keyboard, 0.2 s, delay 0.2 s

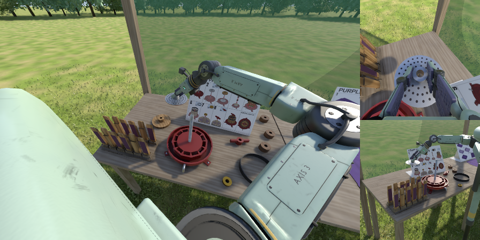R -20 359 578, -55 71 44, 62 0 79, 31. Base. Camera 1352, 0 70 72, 100 0 0

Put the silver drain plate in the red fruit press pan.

> d15 r23 s39 x5
